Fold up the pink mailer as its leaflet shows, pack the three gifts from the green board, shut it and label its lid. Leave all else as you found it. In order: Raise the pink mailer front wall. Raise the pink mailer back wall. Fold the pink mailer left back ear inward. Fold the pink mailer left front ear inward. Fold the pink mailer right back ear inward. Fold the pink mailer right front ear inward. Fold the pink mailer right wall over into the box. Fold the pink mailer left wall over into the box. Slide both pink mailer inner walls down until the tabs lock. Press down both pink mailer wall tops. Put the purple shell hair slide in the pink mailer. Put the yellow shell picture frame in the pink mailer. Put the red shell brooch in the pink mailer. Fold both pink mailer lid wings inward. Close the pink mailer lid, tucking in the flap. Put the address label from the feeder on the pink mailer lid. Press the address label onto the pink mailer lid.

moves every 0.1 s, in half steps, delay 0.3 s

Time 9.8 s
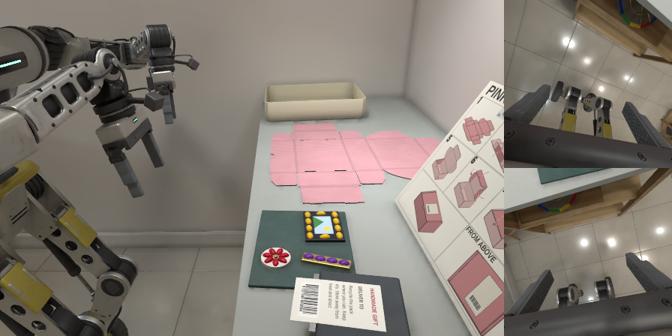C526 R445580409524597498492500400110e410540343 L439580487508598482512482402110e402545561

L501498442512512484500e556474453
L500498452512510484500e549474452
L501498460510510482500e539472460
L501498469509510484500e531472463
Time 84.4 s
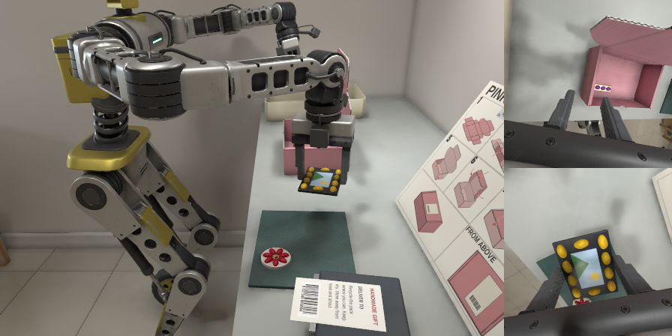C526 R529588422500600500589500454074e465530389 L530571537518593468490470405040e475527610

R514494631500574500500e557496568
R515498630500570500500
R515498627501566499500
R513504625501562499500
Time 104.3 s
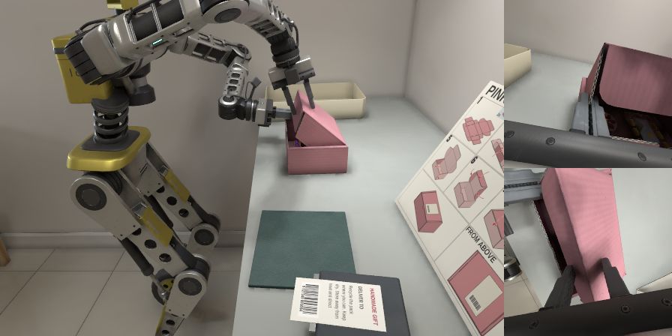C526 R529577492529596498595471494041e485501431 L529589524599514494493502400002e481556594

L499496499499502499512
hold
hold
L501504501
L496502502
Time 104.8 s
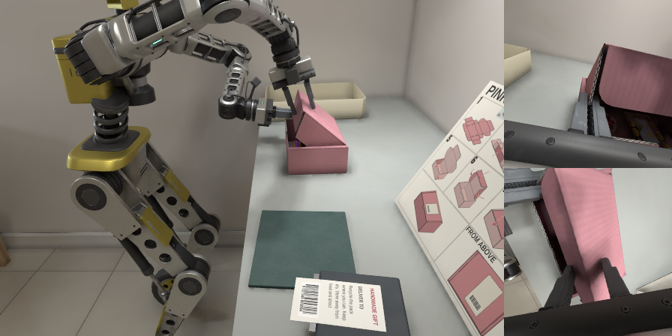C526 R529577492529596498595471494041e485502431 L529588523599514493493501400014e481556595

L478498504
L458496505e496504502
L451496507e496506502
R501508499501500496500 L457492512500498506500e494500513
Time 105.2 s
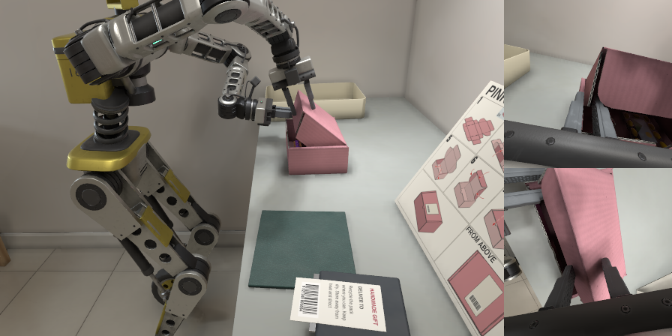C526 R529577492529596498595471494041e485502431 L528588523599514493492501400014e480556595

R499518499499500483500 L476488538502498531500e484466545
R497528497497500470500 L494480557503498554500e474430573
R493532499498500469500 L501478552500500562500e464426575
R490530499501500472500 L505480537497504560508e459438563
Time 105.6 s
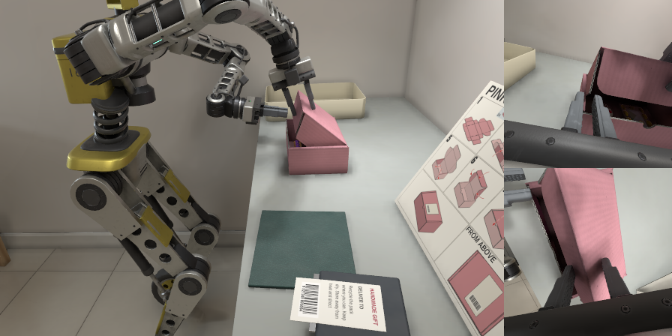C526 R529578492532595498595468495041e485501431 L518587526598519493493501400014e478554600

R489528498500500473500 L511480526493506558500
R490528499499500477500 L518480525492506560500
R484528499500500494525 L524478519489506560509
R475526501501500525500 L527474511487508559500e499468504
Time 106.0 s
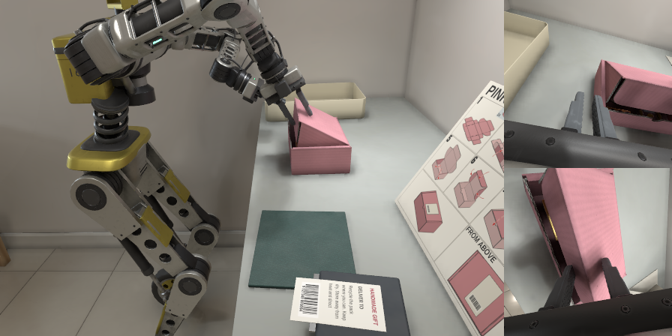C526 R527584492553585497585447495041e486501434 L519582536580559492492497400022e470539614

R472524501502500545517 L534470501484510559509e519486485
R473522503504500549500 L540462485477512561500e537486471
R479524502505500545500 L537462480477512552500e543490461
R485522502505500537500 L519476485486506528500e527498473
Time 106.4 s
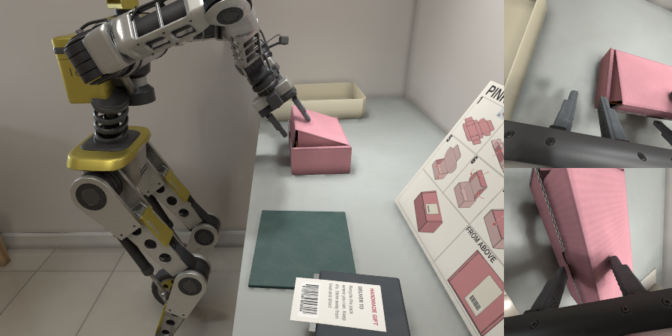C526 R522590492544590497590456495070e486503433 L526576540542588480491482402040e470531615

R490522502501500525500 L504496496495502509500e508498494
R494522500 L499504501
R499516501
R500508500
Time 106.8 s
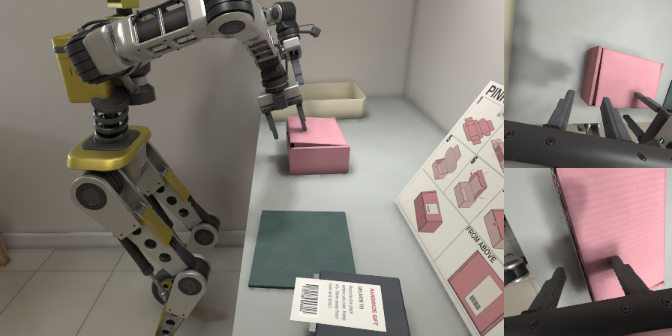C526 R519594493520598499598480494070e488509432 L531570537519593468491469405040e476530610

hold
hold
L500502500
hold
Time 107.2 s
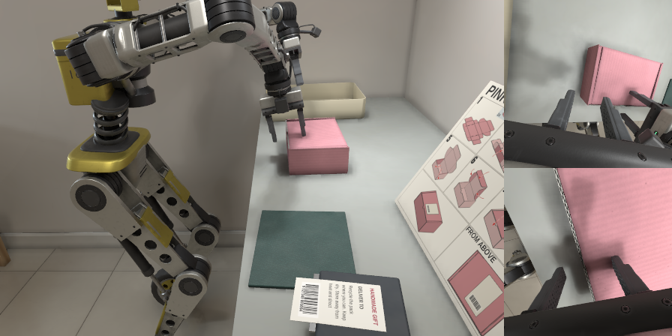C526 R519596493518598499598482494070e488510432 L531570537519593468491469405040e476530610

hold
R500474492503502500500
R501444482510504492497
R512438465521514471500
R522454449535524453494
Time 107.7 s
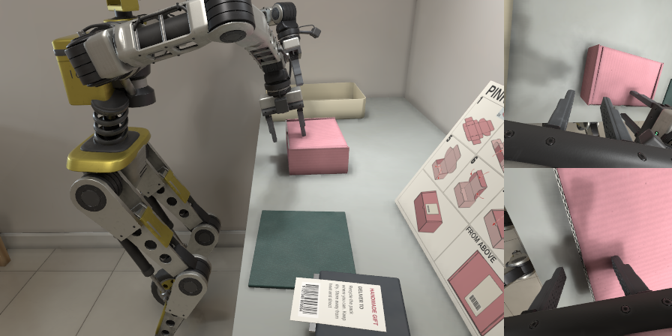C526 R519596492518598499598482494070e487509431 L531570537519593468491469405040e475530610

R529466432541528446500
R536472419543528444493
R542474409544526445500e424594369
R546478399543526444492e406628374
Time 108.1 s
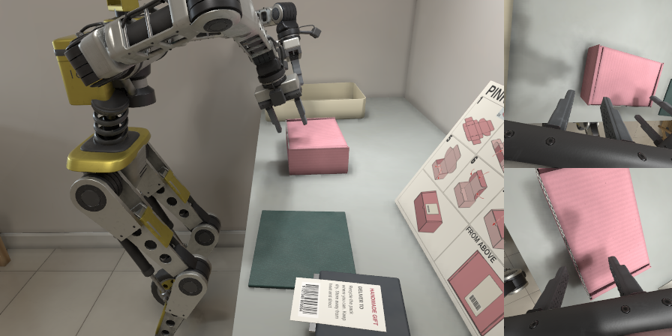C526 R523583481548586515586457472061e478505410 L531570537519593468491469405040e475530610

R547480389538528446500e397616399
R543484390536528449500
R536488395534526450495
R526492397533524452500
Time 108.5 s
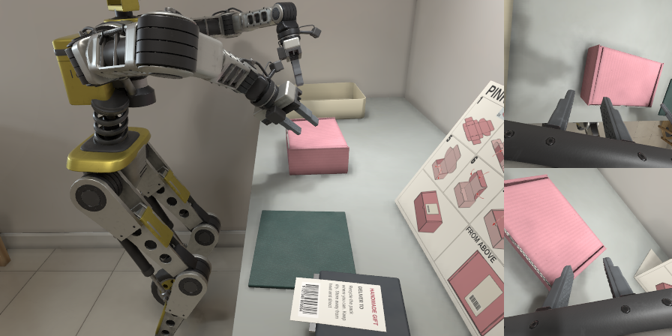C526 R531579463578557525560442444046e459527384 L531571537519593468491469405040e475530610

R518494400532524453497e448542483
R505496402512518465500e455518487
R494496400488512481497e450496484
R485496392470512492500e440480480
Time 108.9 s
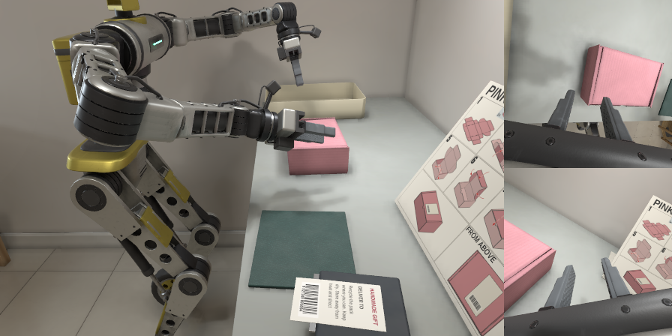C526 R538577440596520518526445421038e443539377 L531570537519593468491469405040e475530610

R478500391463510499497e437476483
R471502390460510502500e433472485
R462500390460510502500
R453500388460510502500
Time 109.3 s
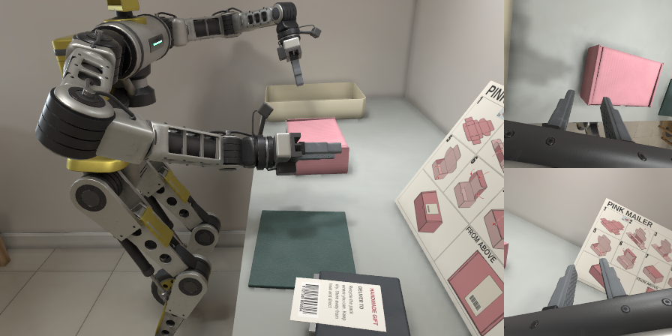C526 R536576417599508507510434426032e430536373 L531570537519593468491469405040e475530610

R448500385459510503496
R439500385459508503500
R431500383460508502500
R422500381460510502500
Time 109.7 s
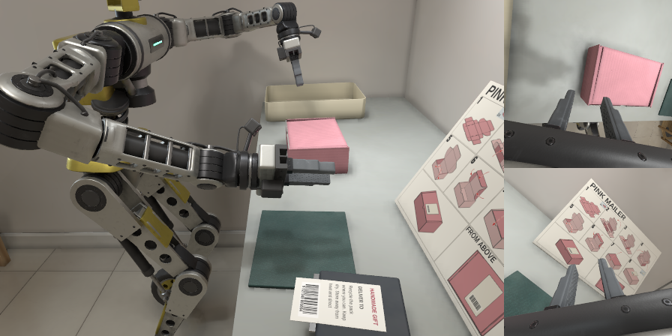C526 R526576389599510495507412452028e414531371 L531570537519593468491469405040e475530610

R416500381460510502500
R409500380460510502500e447482514
R408500384462510503497
R440500427476506503500
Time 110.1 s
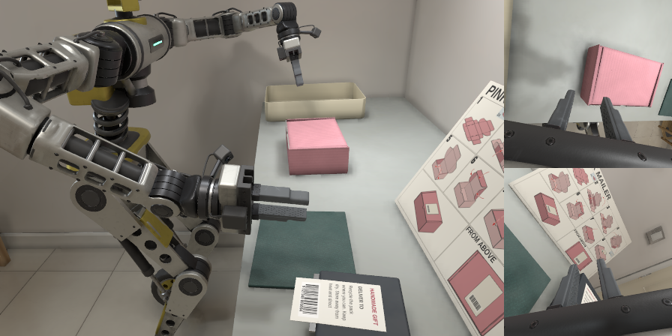C526 R509576363599509486506402480028e400524373 L531570537519593468491469405040e475530610

R479502476492502500500
hold
hold
hold
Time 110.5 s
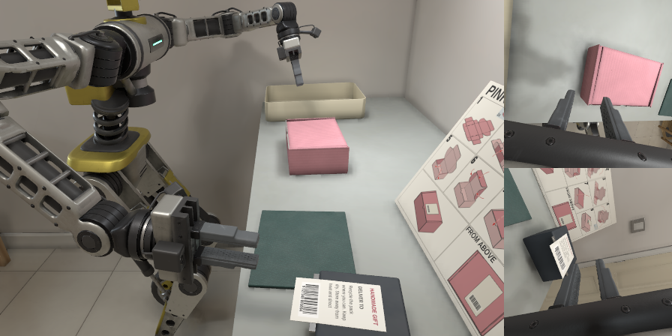C526 R496576346598508480507400499025e394522375 L531570537519593468491469405040e475530610

hold
R508540500
R515578498
R528580493
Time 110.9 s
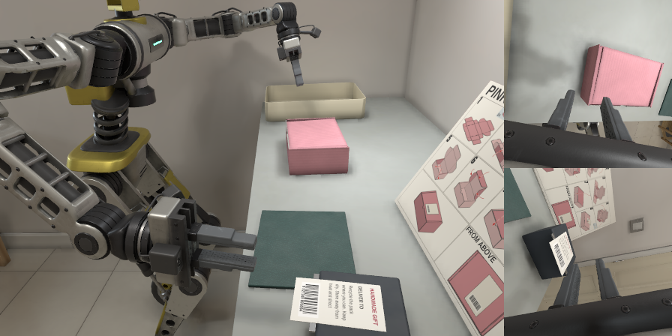C526 R496576346598507480507400499025e394522375 L531570537519593468491469405040e475530610

R538558491
R542536492
R543520491500502500497
R538508491
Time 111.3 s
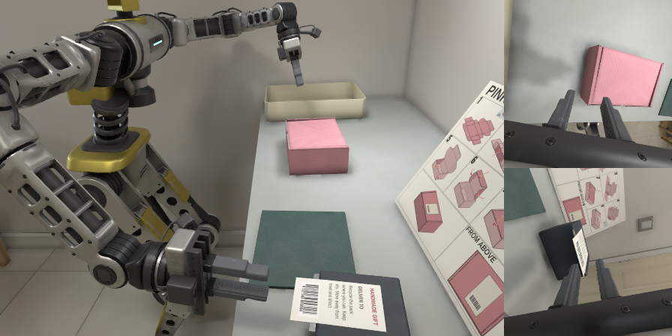C526 R502591345598507480506400499025e409529372 L531570537519593468491469405040e475530610

R532502494
R520500496
R507500498
hold
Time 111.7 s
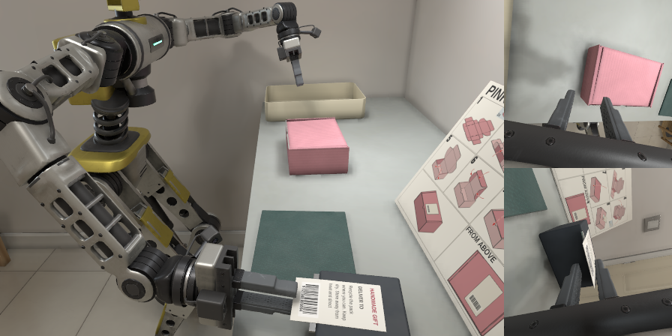C526 R510594344598506479506400499022e416533371 L531570537519593468491469405040e475530610

R500498500500500500478
hold
hold
hold
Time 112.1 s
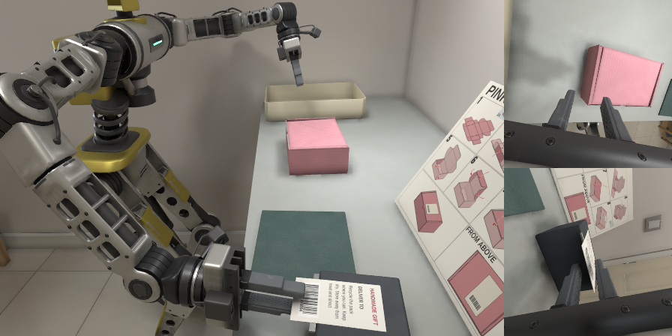C526 R511594343598507479506400499005e417533371 L531570537519593468491469405040e475530610

hold
hold
R496492502
R492476500
R483460504
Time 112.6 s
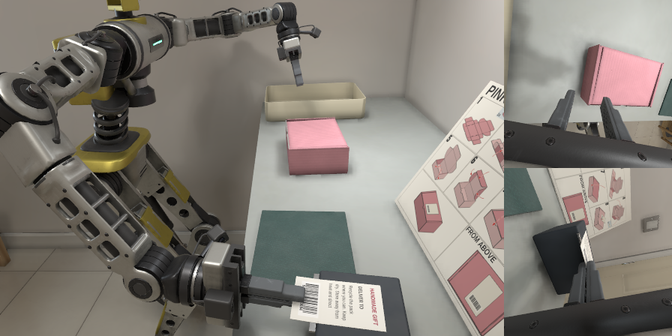C526 R511593343598505479505400499000e417533371 L531570537519593468491469405040e475530610

R478452512
R483452552
R492454592500498500500e441484509
R503470613500496500500
